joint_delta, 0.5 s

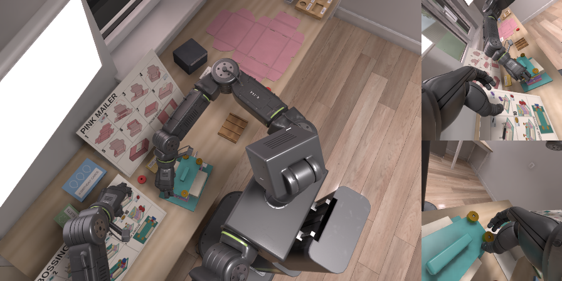R joints 89 20 -102 105 115 -47 -46, 361 82 118, -3 5 -100, -46 89 6, 31, tips 12 18 105, 20 62 105, 5 62 105, -8 34 56, -18 32 50. L joints 135 74 -112 120 125 -68 -23, 401 222 323, 0 0 -100, -38 92 0, 40, tips 12 -13 104, 20 -66 105, 6 -66 105, -8 -34 55, -18 -33 50. Torso joints 679. Base. Camera 123 236 1178, 19 -34 -92, -85 -53 2

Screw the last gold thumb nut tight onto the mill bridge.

R473442555390592313263502t501498499i500500500m500501500r500500500l501500499 L500500500501500500501499t500501500i500500500m500500500r500500500l500500500 B500500500
